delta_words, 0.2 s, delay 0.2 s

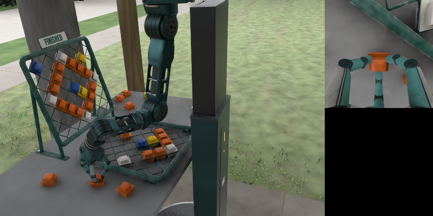R -323 760 981, 0 100 0, 91 0 -42, 37, tips 0 -26 152, 24 14 152, -23 13 151. Base. Camera 803, -3 43 90, 100 7 0

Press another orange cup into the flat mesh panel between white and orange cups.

R right 7 up 54 away 7 ccw 1 close 15t500520491i474486486m523486487 B500500500
